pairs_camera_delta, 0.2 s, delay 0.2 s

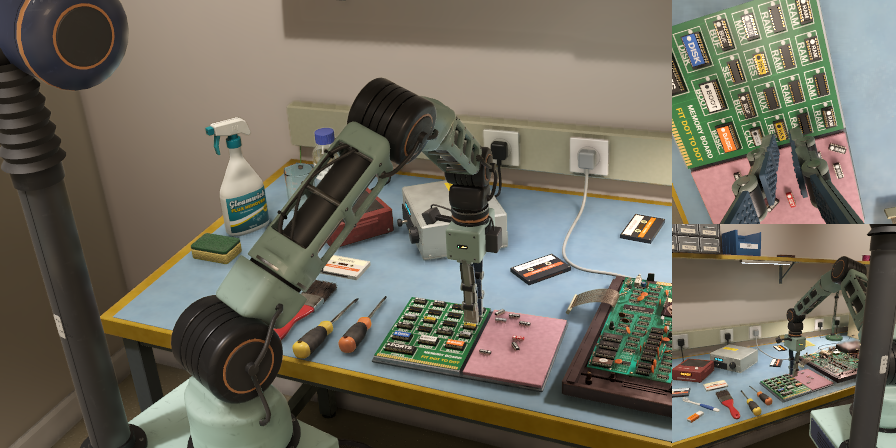R 245 150 1680, 10 88 47, 41 -46 79, 15. Base. Camera 1815, -10 -88 -46

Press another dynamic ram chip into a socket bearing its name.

position x=+48 y=-8 z=-8 rotation rx=+0.1 ry=+0.7 rz=+0.4 grip=+4 | base forward=+0 left=+0 turn_left=+0.0
